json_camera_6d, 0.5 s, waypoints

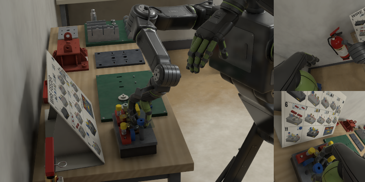R 14 97 1447, 4 88 48, -70 -31 64, 31, tips 15 24 124, 24 69 125, 6 70 125, -10 40 64, -22 40 56. L 189 -81 1166, 4 88 47, 85 -28 45, 96, tips 15 12 123, 21 -106 124, 4 -106 125, -13 -107 122, -28 -104 102. Base. Camera 1766, -4 -88 -47
{"right": {"position": [0.014, 0.097, 1.447], "rotation": [-0.715, 0.360, -0.598, -0.697, -0.313, 0.645], "gripper": 0.031, "thumb": [0.015, 0.024, 0.124], "index": [0.024, 0.069, 0.125], "middle": [0.006, 0.070, 0.125], "ring": [-0.010, 0.040, 0.064], "little": [-0.022, 0.040, 0.056]}, "left": {"position": [0.189, -0.081, 1.166], "rotation": [-0.529, -0.384, 0.757, 0.848, -0.282, 0.449], "gripper": 0.096, "thumb": [0.015, 0.012, 0.123], "index": [0.021, -0.106, 0.124], "middle": [0.004, -0.106, 0.125], "ring": [-0.013, -0.107, 0.122], "little": [-0.028, -0.104, 0.102]}, "base": [0.000, 0.000, 0.000]}

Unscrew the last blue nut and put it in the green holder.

{"right": {"position": [0.013, 0.097, 1.449], "rotation": [-0.930, -0.141, 0.340, 0.366, -0.453, 0.813], "gripper": 0.031, "thumb": [0.015, 0.024, 0.124], "index": [0.024, 0.069, 0.125], "middle": [0.006, 0.070, 0.125], "ring": [-0.010, 0.041, 0.065], "little": [-0.022, 0.040, 0.059]}, "left": {"position": [0.189, -0.081, 1.166], "rotation": [-0.529, -0.384, 0.757, 0.848, -0.283, 0.449], "gripper": 0.096, "thumb": [0.015, 0.012, 0.123], "index": [0.021, -0.106, 0.124], "middle": [0.004, -0.106, 0.125], "ring": [-0.013, -0.107, 0.122], "little": [-0.028, -0.104, 0.102]}, "base": [0.000, 0.000, 0.000]}
